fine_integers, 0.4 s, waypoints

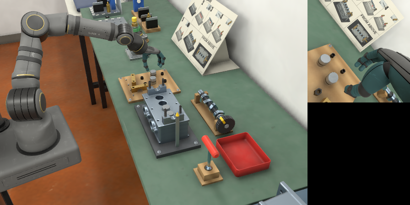R 581 126 101, 8 1 -100, 100 -1 8, 44, tips 12 11 104, 20 68 105, 5 68 105. Base. Camera 54 -957 784, 35 73 -59, 89 -46 -4
58137,12644,10091,21941,21831,1022,4418,1240,1088,10424,2008,6753,10530,517,6778,10518,0,0,0

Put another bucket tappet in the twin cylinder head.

58806,14733,7228,22135,22265,-66,4399,1249,1066,10424,2035,6733,10526,521,6783,10513,-1,-2,0
